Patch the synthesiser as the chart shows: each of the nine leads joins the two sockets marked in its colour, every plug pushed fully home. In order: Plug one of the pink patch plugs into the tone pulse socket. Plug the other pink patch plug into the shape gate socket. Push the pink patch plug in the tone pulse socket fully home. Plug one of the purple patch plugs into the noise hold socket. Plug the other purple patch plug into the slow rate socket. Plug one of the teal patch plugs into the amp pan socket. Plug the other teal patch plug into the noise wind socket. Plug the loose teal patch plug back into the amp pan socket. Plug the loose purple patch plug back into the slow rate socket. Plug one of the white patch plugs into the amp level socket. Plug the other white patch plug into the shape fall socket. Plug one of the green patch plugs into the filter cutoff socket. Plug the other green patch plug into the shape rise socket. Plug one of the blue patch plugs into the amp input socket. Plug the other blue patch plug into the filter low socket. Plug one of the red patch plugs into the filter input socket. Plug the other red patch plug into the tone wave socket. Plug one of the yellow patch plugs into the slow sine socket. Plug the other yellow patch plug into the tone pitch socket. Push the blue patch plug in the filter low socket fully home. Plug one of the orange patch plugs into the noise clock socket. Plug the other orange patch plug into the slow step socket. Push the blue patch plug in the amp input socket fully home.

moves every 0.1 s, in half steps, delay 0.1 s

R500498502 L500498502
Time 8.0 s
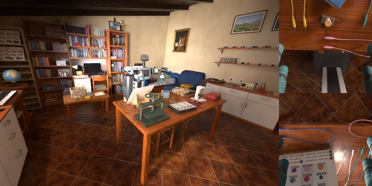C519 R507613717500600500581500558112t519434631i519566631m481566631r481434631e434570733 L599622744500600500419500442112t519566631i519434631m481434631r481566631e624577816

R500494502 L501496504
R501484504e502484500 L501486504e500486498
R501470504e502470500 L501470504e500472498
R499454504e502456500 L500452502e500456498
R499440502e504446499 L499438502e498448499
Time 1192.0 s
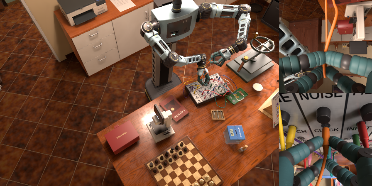C558 R609852483519576438595500530004t519490631i519511632m481505630r481495630e535778489 L609786485417550475529500404000t519505609i519494608m481493629r481506629e672751573

Rt500523486i500465476m500471479r500529479
Rt500527483i500459470m500466473r500534473
R496504499t500528483i500459469m500465472r500535472
hold
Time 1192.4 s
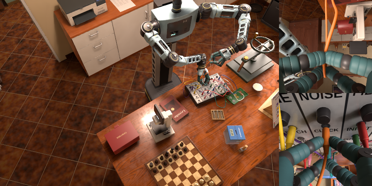C558 R609852483519576438595500530004t519491630i519511632m481505630r481495630e535778489 L609786485417550475529500404000t519505609i519494608m481493629r481506629e672751573

R496506499
R496510499
R496512499
R496514499
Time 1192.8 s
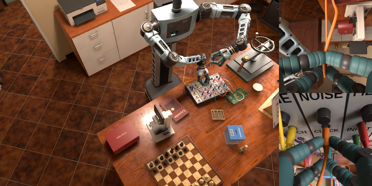C558 R609852483519576438595500530003t519491630i519511632m481505630r481495630e535778489 L609786485417550475529500404000t519505609i519494608m481493629r481506629e672751573

R496516499
R496516499
R496516499
hold
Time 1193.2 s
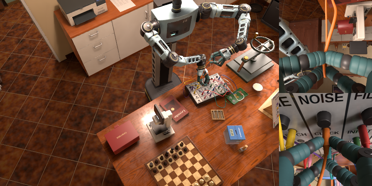C558 R609854483519576438595500530003t519491630i519511632m481505630r481495630e535779489 L609786485417550475529500404000t519505609i519494608m481493629r481506629e672751573

hold
R496504499
R496500499
R496496499
R496492499
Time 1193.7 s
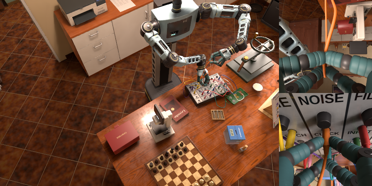C558 R609853483519577439595500530004t519491630i519511632m481505630r481495630e535779489 L609786485417550475529500404000t519505609i519494608m481493629r481506629e672751573

hold
hold
R496494501
hold
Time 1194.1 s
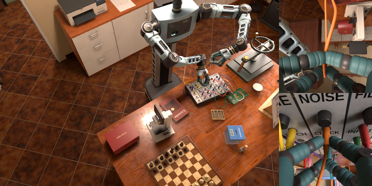C558 R609853483519576438595500530004t519491630i519511632m481505630r481495630e535779489 L609786485417550475529500404000t519505609i519494608m481493629r481506629e672751573

hold
R496496501t499523486i500463473m500470477r500530477
R498498501t499506495i500483489m500490492r500510492
R498500501t499485501i500510499m500517501r500483501
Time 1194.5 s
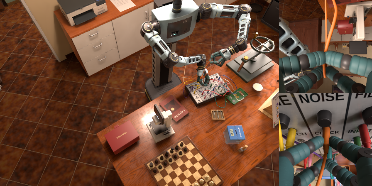C558 R609853483519576438595500530004t519491630i519511632m481505630r481495629e535779489 L609786485417550475529500404000t519505609i519494608m481493629r481506629e672751573

Rt499478501i500521500m500527502r500473502
R495494504t499476501i500524500e504492499
R495486505t500487500i500516500 L498500499
R494462510i500506500 L500502492
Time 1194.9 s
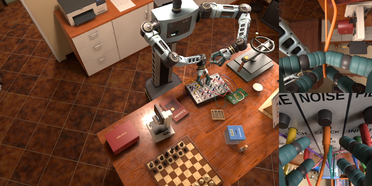C558 R609853483519576438595500530045t518468631i519530631m481528631r481472631e535778489 L609786485417550475529500404000t519505609i519494608m481493629r481506629e672751573

R495440512 L502506483
R494418514t500501500i500499500 L503510474
R491410519 L506512469
R486408539e504462484 L507510467
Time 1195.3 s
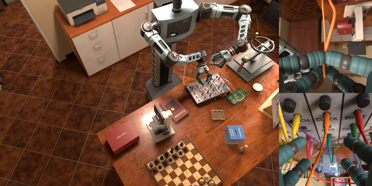C558 R608843485519576438595500530049t519467631i519533631m481532631r481468631e534774486 L610788482417550475529500404000t519505609i519494608m481493629r481506629e672751570

R479416560e508468492 L506508469
R470428564500494500500e501472489 L505504474
R459442548500488500500 L503502481
R449460512500476500500 L501500487
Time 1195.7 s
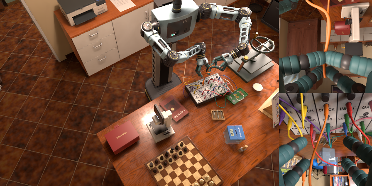C558 R605829493521577439595500532049t519467631i519532631m481532631r481468631e534769483 L611789477417550475529500404000t519505609i519494608m481493629r481506629e671752566

R442474477498466501500 L498500492
R439484452498460501500
R439486444500458500500
R442488447501460502500
